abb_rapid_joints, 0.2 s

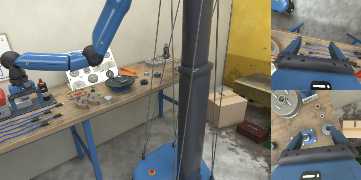R joints 65 7 97 28 -81 128, 377 -599 177, 56 -12 -82, -20 -98 0, 94. L joints 72 27 76 0 -103 -72, 243 704 180, 0 0 -100, 0 100 0, 94. Torso joints 815. Base. Camera -629 731 569, 74 -52 -43, -61 -79 -8
T_ROB_R: MoveAbsJ [64.5,6.7,96.5,27.6,-81.3,128.2], vmax, fine, tool0;
T_ROB_R: g_MoveTo 94.0;
T_ROB_L: MoveAbsJ [71.6,26.7,75.8,0.0,-102.5,-71.6], vmax, fine, tool0;
T_ROB_L: g_MoveTo 94.0;
Set_torso [815.3];
Set_base [0.0,0.0,0.0];

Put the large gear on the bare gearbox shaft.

T_ROB_R: MoveAbsJ [64.5,7.1,95.2,27.7,-80.5,127.7], vmax, fine, tool0;
T_ROB_L: MoveAbsJ [71.5,26.8,75.7,0.0,-102.5,-71.5], vmax, fine, tool0;
Set_base [-0.3,-0.1,0.0];
